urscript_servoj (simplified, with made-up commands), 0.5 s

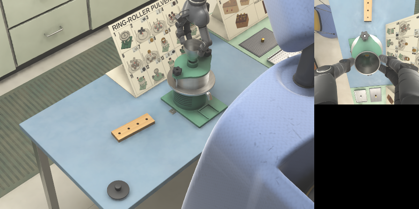R joints 109 48 -118 110 -74 7 152, 716 -318 279, 0 0 -100, 100 -3 0, 64, tips 0 -43 176, 15 42 178, -15 44 178. Torso joints 815. Base. Camera -312 582 1360, 57 -41 -71, -58 -82 1
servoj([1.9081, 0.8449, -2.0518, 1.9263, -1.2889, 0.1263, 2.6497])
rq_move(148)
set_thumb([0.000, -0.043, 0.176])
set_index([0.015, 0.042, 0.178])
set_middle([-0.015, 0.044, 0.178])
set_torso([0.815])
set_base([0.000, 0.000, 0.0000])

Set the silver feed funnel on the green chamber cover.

servoj([1.9053, 0.8481, -2.0534, 1.9296, -1.2861, 0.1148, 2.6500])
rq_move(172)
set_thumb([0.000, -0.033, 0.174])
set_index([0.015, 0.035, 0.177])
set_middle([-0.015, 0.035, 0.177])
set_base([0.000, 0.000, -0.0004])
